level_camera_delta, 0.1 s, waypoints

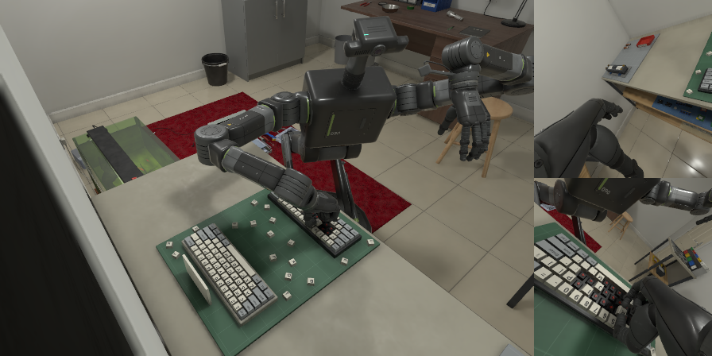R 133 714 633, 4 100 -6, 80 0 60, 4, tips 18 32 107, 18 59 109, 7 43 68, -10 41 61, -22 40 55. L 480 510 724, 0 100 0, -13 0 99, 96, tips 15 12 123, 21 -106 124, 4 -106 125, -13 -107 122, -28 -104 102. Base. Camera 754, -1 65 76, 100 2 0

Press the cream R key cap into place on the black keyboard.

R501500499500501500496t499503499i500497498m500500501r500500500l500500500 L501500500 B500500500
